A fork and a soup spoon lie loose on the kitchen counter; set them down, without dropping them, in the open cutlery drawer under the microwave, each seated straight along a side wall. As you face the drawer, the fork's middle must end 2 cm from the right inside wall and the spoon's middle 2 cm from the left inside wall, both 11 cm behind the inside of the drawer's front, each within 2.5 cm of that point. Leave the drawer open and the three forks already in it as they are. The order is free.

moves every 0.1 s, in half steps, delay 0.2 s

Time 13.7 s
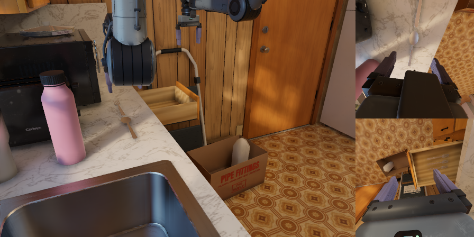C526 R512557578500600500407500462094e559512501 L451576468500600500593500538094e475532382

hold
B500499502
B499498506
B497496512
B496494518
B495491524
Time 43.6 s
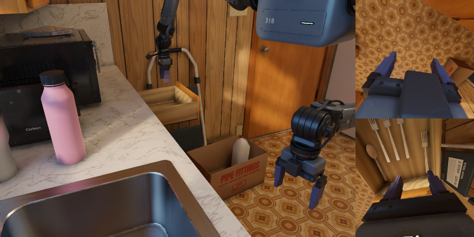C526 R478611612499600502463498593079e502474579 L576626386500600500443500582094e655582428

hold
hold
hold
hold
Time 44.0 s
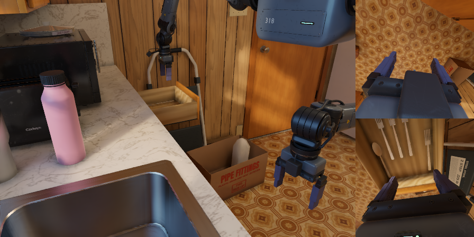C526 R479609611500600500463500593094e502472578 L576626386500600500443500582094e655582428

hold
hold
hold
hold
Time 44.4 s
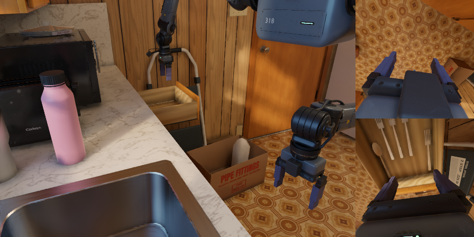C526 R479609611500600500463500593094e502473578 L576626386500600500443500582094e655582428

hold
hold
hold
hold
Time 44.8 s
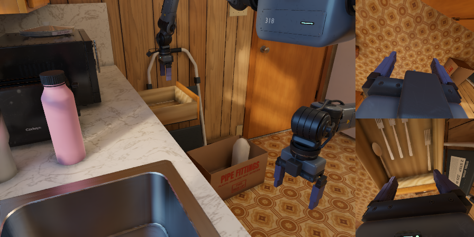C526 R479609611500600500463500593094e502473578 L576626386500600500443500582094e655582428

done
